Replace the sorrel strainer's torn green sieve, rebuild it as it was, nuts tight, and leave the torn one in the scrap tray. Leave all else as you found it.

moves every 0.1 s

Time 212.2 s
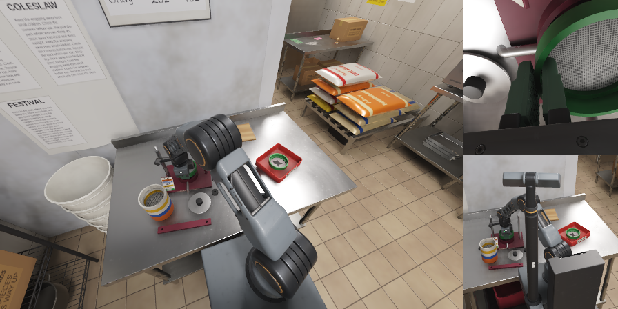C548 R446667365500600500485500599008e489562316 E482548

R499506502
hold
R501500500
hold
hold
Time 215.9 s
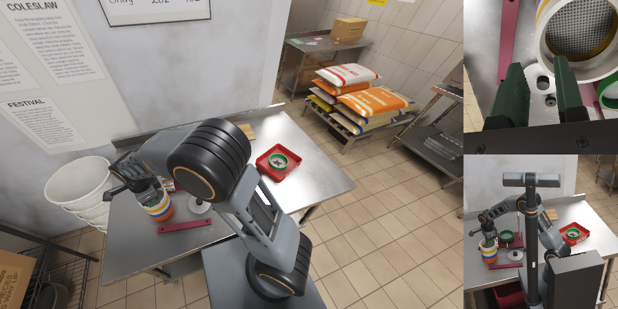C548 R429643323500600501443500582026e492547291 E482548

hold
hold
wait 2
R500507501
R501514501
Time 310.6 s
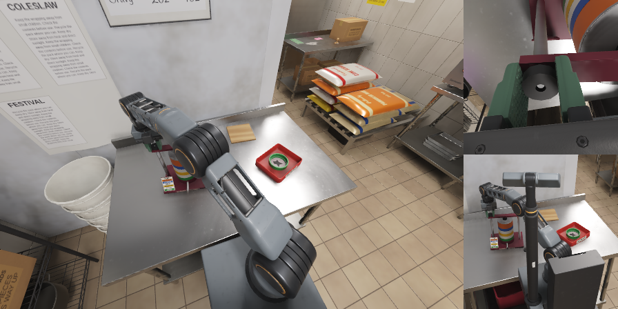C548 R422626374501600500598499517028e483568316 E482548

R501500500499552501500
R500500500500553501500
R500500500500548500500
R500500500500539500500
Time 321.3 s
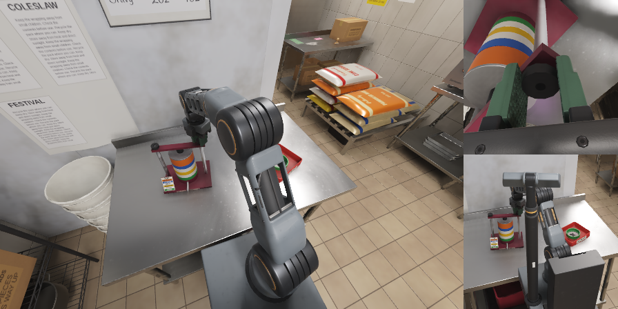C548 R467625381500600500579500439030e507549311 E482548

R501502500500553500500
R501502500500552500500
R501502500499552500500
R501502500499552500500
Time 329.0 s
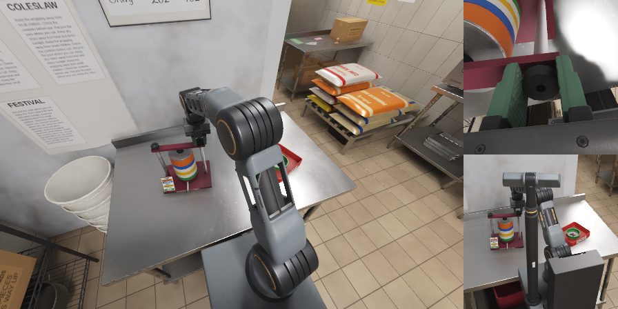C548 R467625381500600500600500509030e507549311 E482548

R501500500500556500500
R500500500500556500500
R500500500500555500500
R500500500500555500500
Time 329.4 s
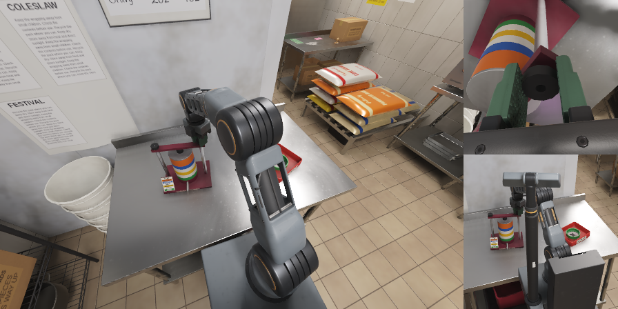C548 R467625381500600500581500441030e507549311 E482548

R500500500500556500500
R500500500500556500500
R500500500500556500500
R500500500500556501500
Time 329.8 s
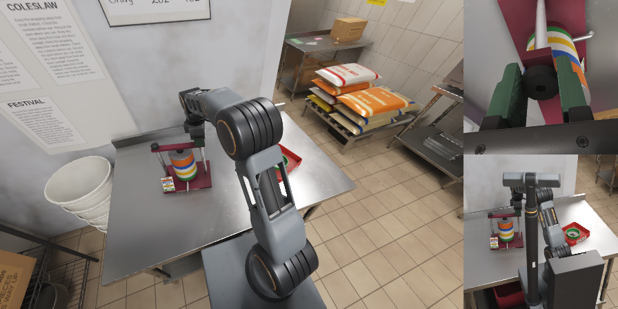C548 R467625381500600500501500400030e507549311 E482548

R500500500500556501500
R500500500499554500500
R500500500499546500500
R500500500500534500500
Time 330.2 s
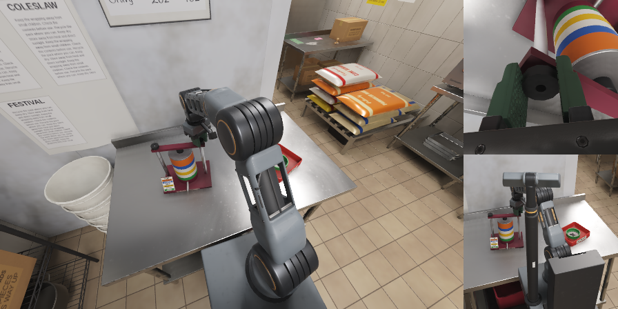C548 R467625381500600500434500425030e507549311 E482548

R500500500500518500500
hold
R500500500500501500500
hold
R500500500500500500510
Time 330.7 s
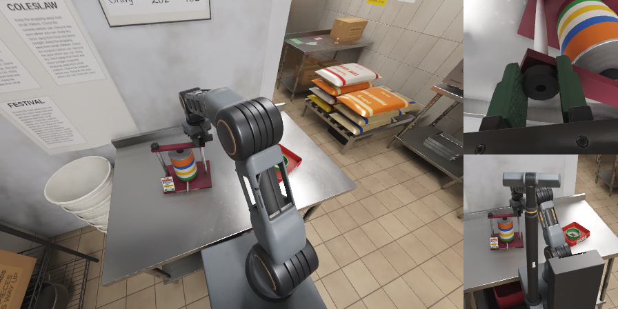C548 R467625381500600500427500432030e507549311 E482548

hold
hold
hold
R500500500500498500500
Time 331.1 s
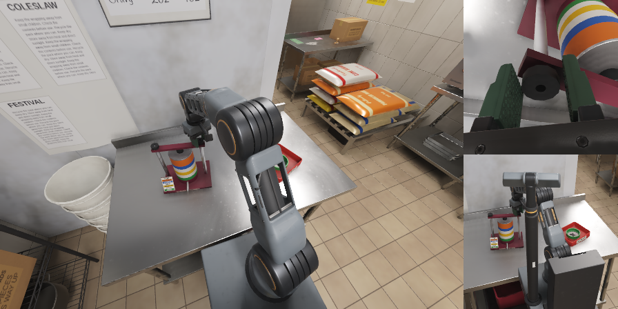C548 R467625381500600500427500432040e507549311 E482548

R500500500500488500500
R500500500500474500500
R500500500500460500500
R500500500500451500500
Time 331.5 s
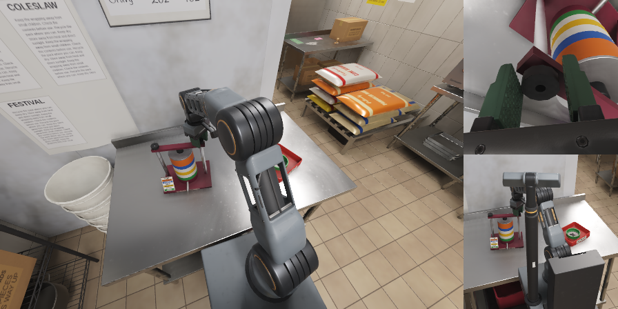C548 R467625381500600500456500410040e507549311 E482548

R500500500500446500500
R500500500500444500500
R500500500500444500500
R501500500500445500500
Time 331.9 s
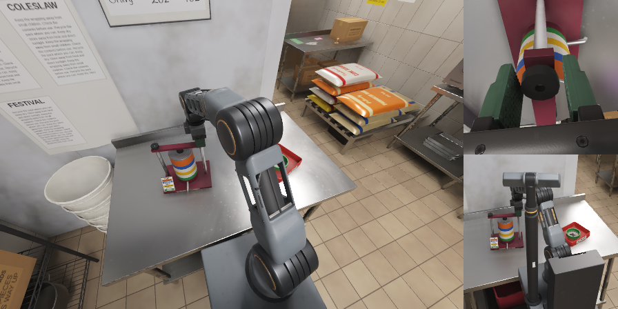C548 R467626381500600500535500406040e507549311 E482548

R501500500500445500500
R500499501500445500500
R500499500500444500500
R500500500500444500500
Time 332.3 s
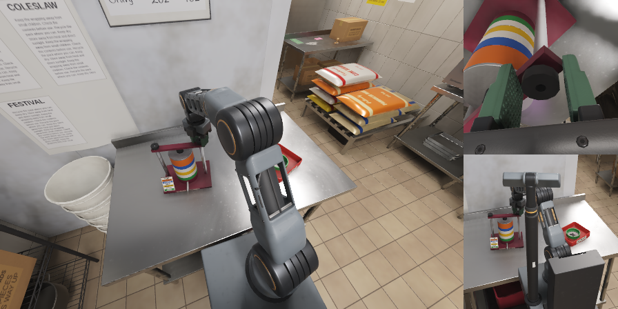C548 R467625381500600500592500462040e507549311 E482548

R500500500500444500500
R500500500500445500500
R500500500500444500500
R500500500500444500500
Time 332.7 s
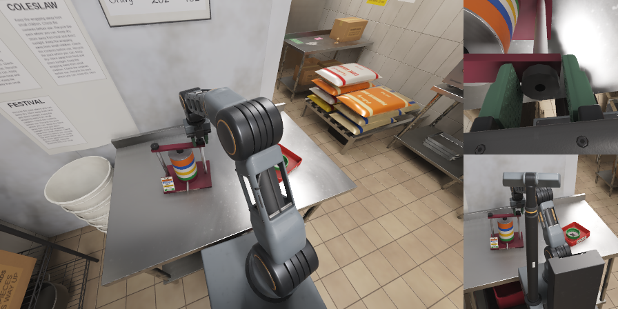C548 R467625381500600500591500542040e507549311 E482548

R500500500500444500500
R500500500500445500500
R500500500500445500500
R500500500500445500500
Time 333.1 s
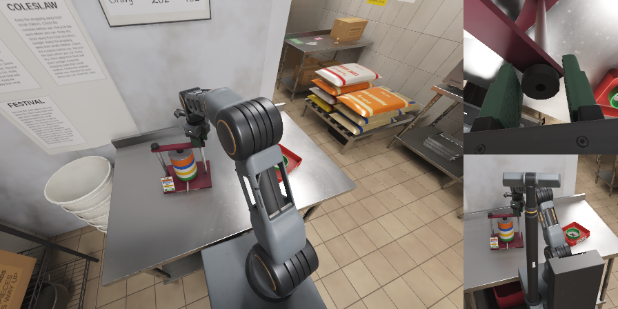C548 R467625381500600500531500595040e507549311 E482548

R500500500500444500500
R500500500501444501500
R500500500501445501500
R501499500500445500500
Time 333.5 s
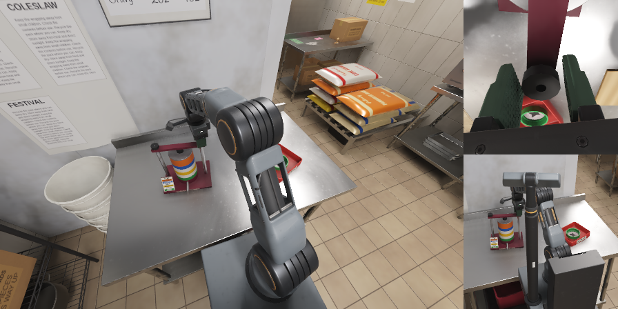C548 R467625381500600500450500587040e507549311 E482548

R500500500500445499500
R500500500500445500500
R500500500500445500500
R500500500501445500500
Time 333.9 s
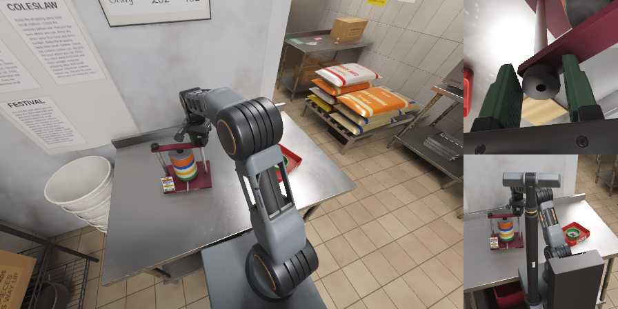C548 R467625381500600500403500523040e507549311 E482548

R500500500501454500500
R500499500500466500500
R500500500500481500500
hold
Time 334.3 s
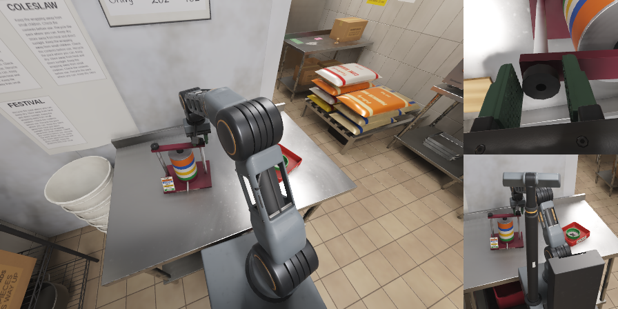C548 R467625381500600500404500472040e507549311 E482548

R500500500
R500499500500501500460
hold
hold
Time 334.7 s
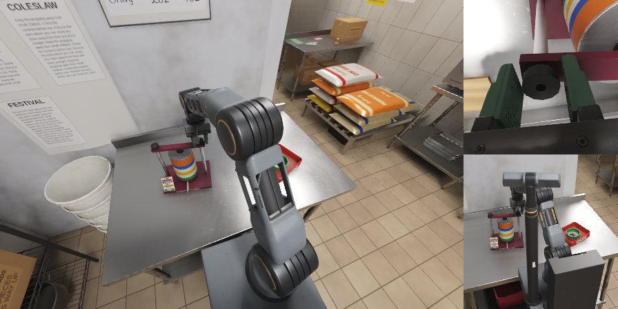C548 R467625381500600500404500471034e507549311 E482548

hold
hold
hold
R500500500500502500500
R500500500500512500500
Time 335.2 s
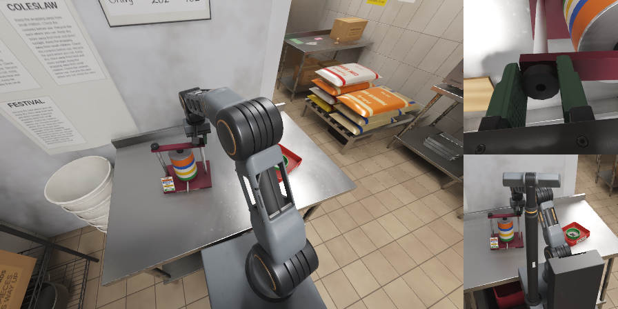C548 R467625381500600500404500472031e507549311 E482548

R500500500500525500500
R500500500500540500500
R500500500500550501500
R500500500500554501500
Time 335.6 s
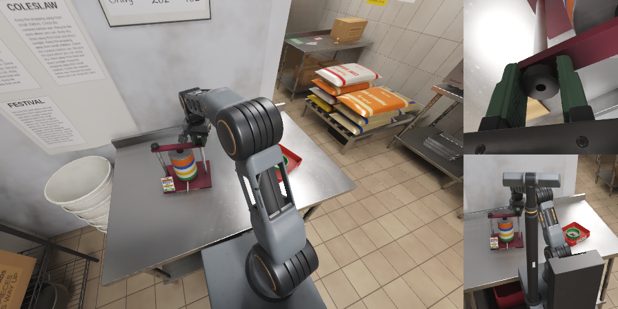C548 R467625381500600500403500526031e507549311 E482548

R501500500499556500500
R501500500499556501500
R501500500500556501500
R501500500500556500500
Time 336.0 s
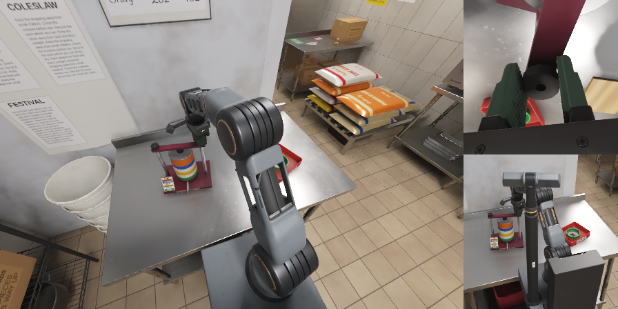C548 R467625381500600500445500583031e507549311 E482548

R501500500500556500500
R501500500500555500500
R501500500500555500500
R501500500499555500500
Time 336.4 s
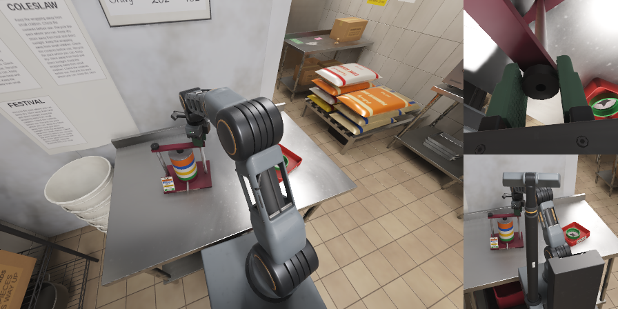C548 R467625381500600500534500594031e507549311 E482548

R501500500499556500500
R501500500500555500500
R501500500500556500500
R501500500499556500500
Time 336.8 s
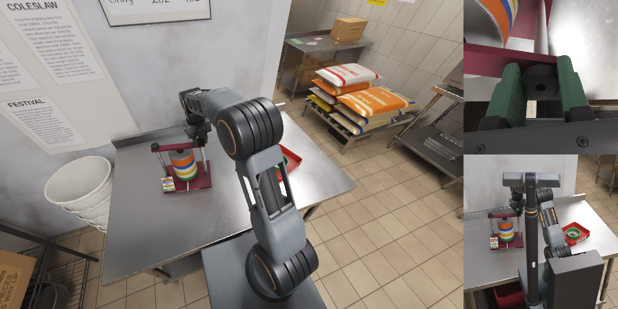C548 R467625381500600500592500539031e507549311 E482548

R500500500499556501500
R500500500500556501500
R500500500500555500500
R500500500500556500500
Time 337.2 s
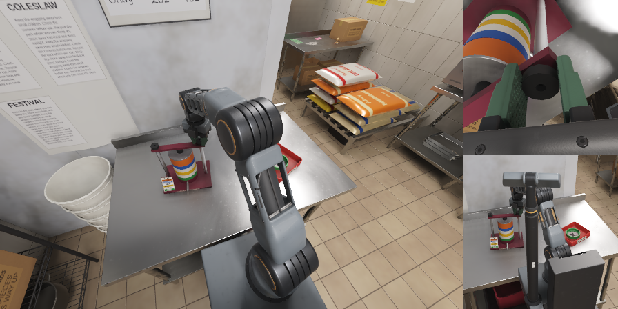C548 R467625381501600500595500468031e507549311 E482548

R500500500500555501500
R500501500500556501500
R500501500500556500500
R500501500500555500500
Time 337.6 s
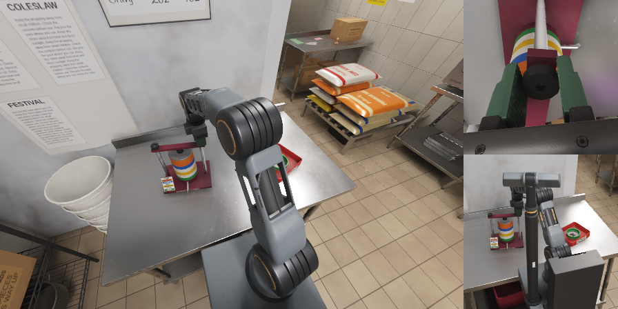C548 R467626381500600500530500405031e507549311 E482548

R500501500500555500500
R500501500500555500500
R500501500500553500500
R500501500500545500500
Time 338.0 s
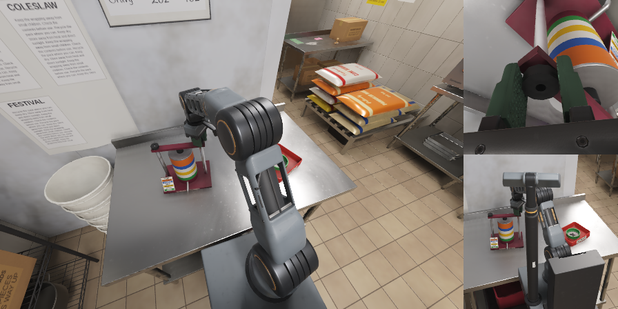C548 R467626381500600500452500412031e507549311 E482548

R500501500500534500500
R500501500500519500500
R500501500500507500500
hold
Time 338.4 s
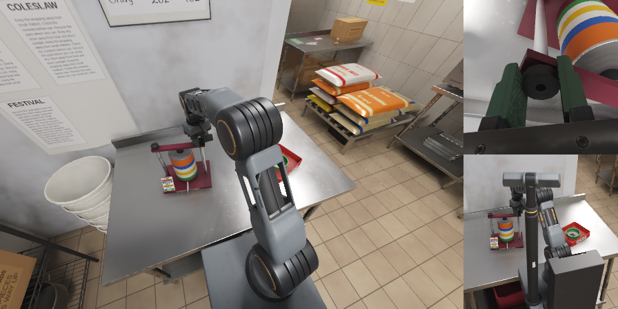C548 R467626381500600500426500432031e507549311 E482548

hold
R500501500500500500510
R500501500500500500508
hold
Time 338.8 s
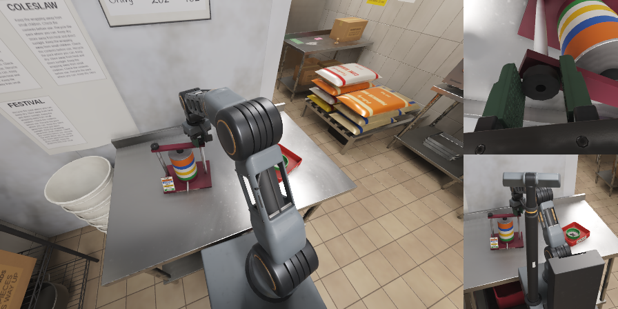C548 R467626381500600500426500433039e507549311 E482548

hold
R500499500500497501500
R500499500500487501500
R500500500500474500500
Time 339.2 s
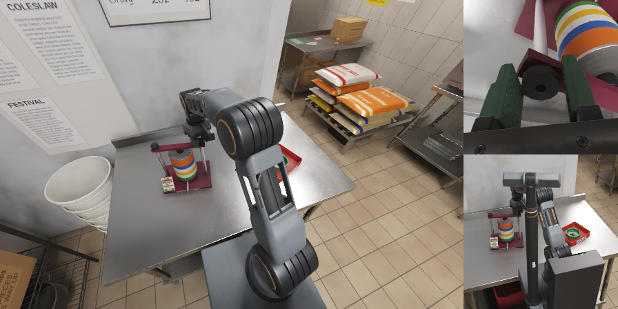C548 R467626381500600500436500424039e507549311 E482548

R500500500500460500500
R500500500501450500500
R501500501501446500500
R500500500500444500500
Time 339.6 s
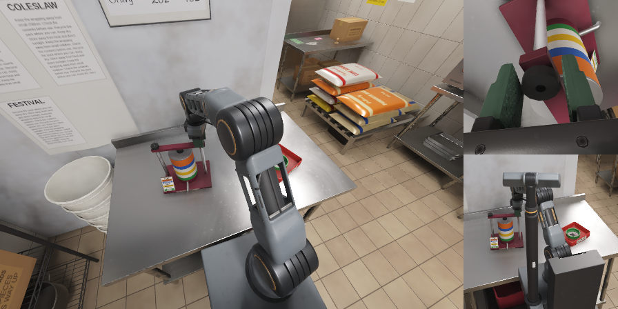C548 R467626381500600500504500400039e507549311 E482548

R500500500500444500500
R500500500500445500500
R500499500500444500500
R500500500500444500500
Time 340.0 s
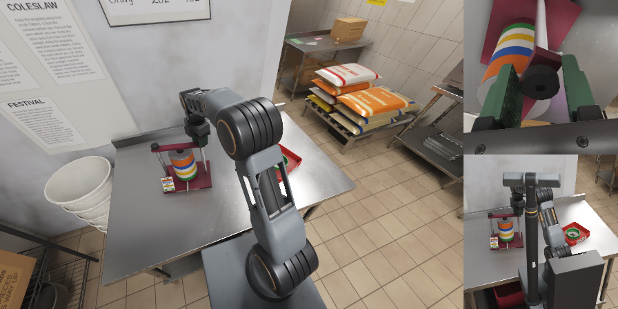C548 R467626381500600500576500435039e507549311 E482548

R500500500501445500500
R500500500501444500500
R500500500500444500500
R500500500500444500500
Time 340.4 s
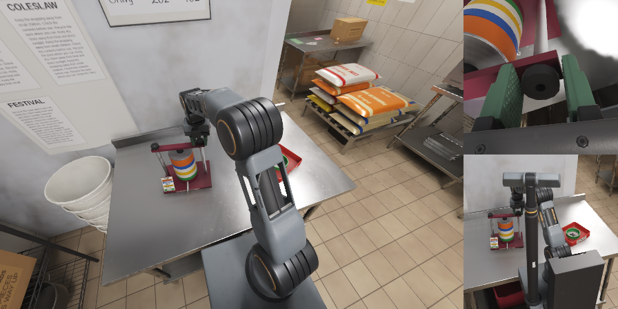C548 R467626381500600500599500513039e507549311 E482548

R500500500500445500500
R501500500500445500500
R500500500500445500500
R500500500501444500500
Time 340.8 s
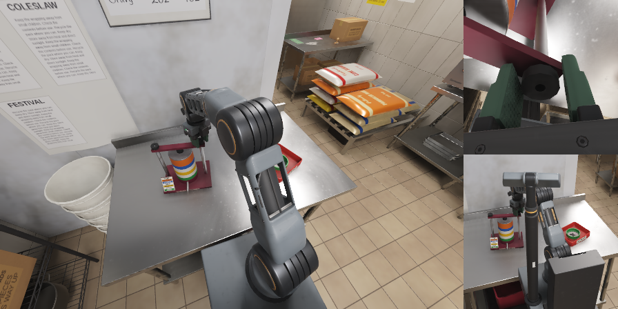C548 R467626381500600500559500581039e507549311 E482548

R500500500501444500500
R500499500500444500500
R500500500500444500500
R500500500500444500500
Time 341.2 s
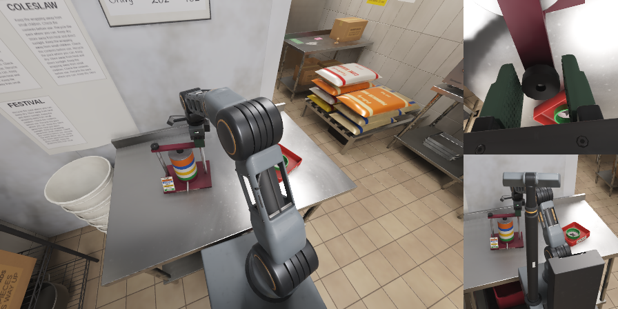C548 R467626380500600500479500598039e507549311 E482548

R500500500501444500500
R500500500501445500500
R500500500500445500500
R500500500500444500500
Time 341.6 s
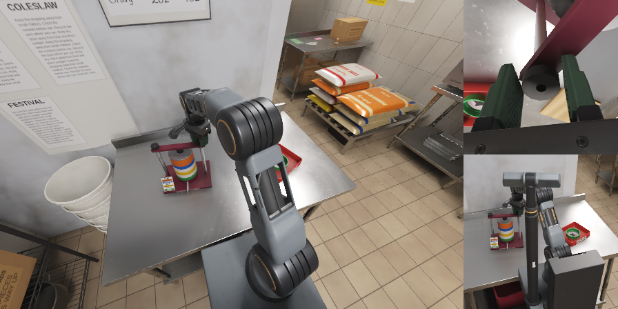C548 R467626381500600500414500551039e507549311 E482548

R500500501500445500500
R501499500501446500500
R501500500501455500500
R500500500500466500500
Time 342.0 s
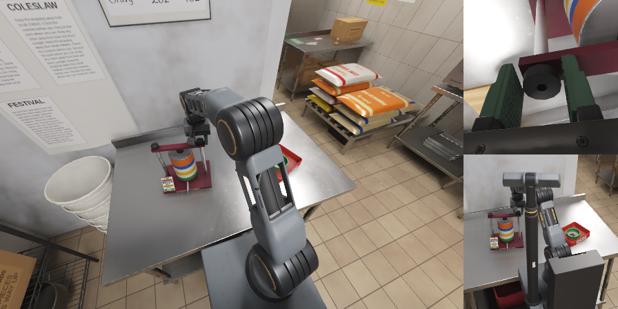C548 R467626381500600500402500481039e507549311 E482548

R500500500500481500500
R500500500500494500500
hold
R500500500500500500461
hold
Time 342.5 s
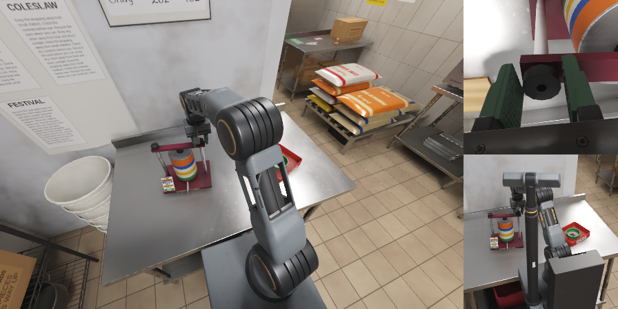C548 R467626381500600500404500471039e507549311 E482548

hold
hold
hold
hold
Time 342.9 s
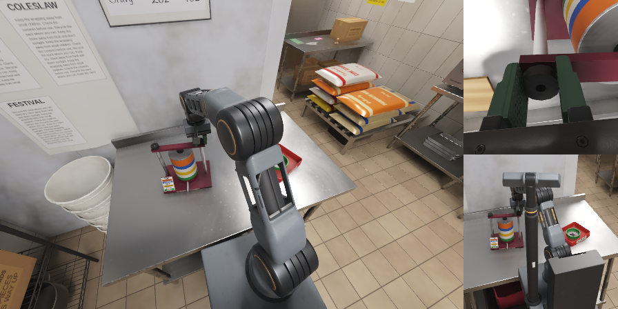C548 R467626381500600500404500471029e507549311 E482548

R500500500500503500500
R500500500500513500500
R500500500500526500500
R500500500500540500500
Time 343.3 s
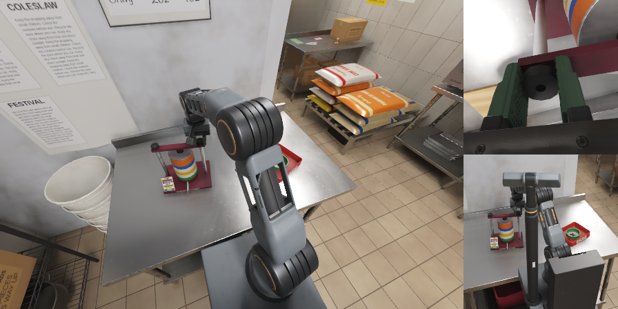C548 R467626381500600500400500498029e507549311 E482548

R500500500500550500500
R500500500499554500500
R501500500499556500500
R501500500499556500500
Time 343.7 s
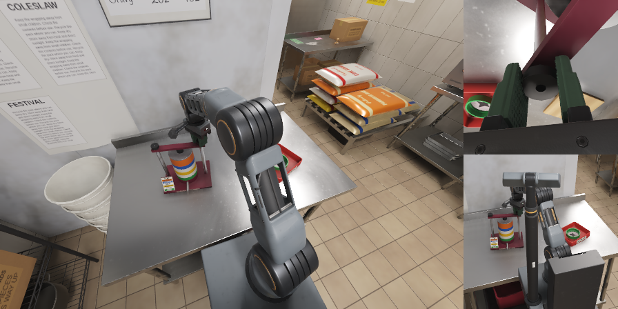C548 R467626381500600500429500570029e507549311 E482548

R501500500499556500500
R501500500500555500500
R501500500500556500500
R501500500499556501500
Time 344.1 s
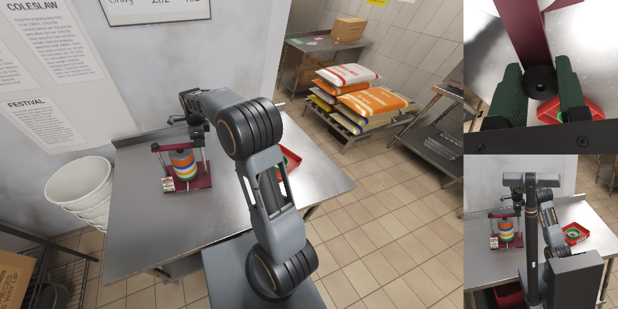C548 R467626381500600500504500600029e507549311 E482548

R501500500499555501500
R501500500500556500500
R501500500500557500500
R501500500499556500500
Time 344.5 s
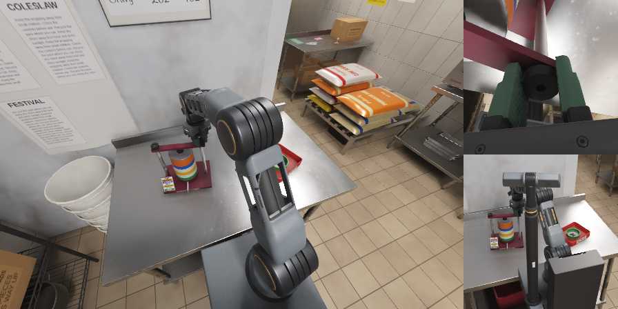C548 R467626381500600500576500565029e507549311 E482548

R501500500499555500500
R501500500499555500500
R501500500499556501500
R500500500499556501500
